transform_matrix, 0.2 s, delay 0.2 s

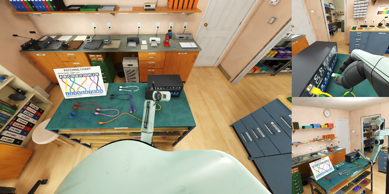R 493 -450 999, 54 -27 -80, -52 -85 -7, 2, tips 21 40 149, 22 68 150, 8 53 78, -13 51 70. Base. Head -31 52. Camera 94 -38 1676, 53 -32 -79, -51 -86 0
matrix: 0.659 -0.525 0.539 0.493 -0.454 -0.849 -0.271 -0.450 0.599 -0.066 -0.798 0.999; gripper: 0.002; thumb: 0.021 0.040 0.149; index: 0.022 0.068 0.150; middle: 0.008 0.053 0.078; ring: -0.013 0.051 0.070
base: 0.000 0.000 0.000
head: -0.539 0.907

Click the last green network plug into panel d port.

matrix: 0.626 -0.491 0.606 0.523 -0.405 -0.868 -0.286 -0.467 0.666 -0.067 -0.743 1.001; gripper: 0.000; thumb: 0.021 0.048 0.147; index: 0.023 0.059 0.148; middle: 0.008 0.054 0.078; ring: -0.013 0.051 0.069
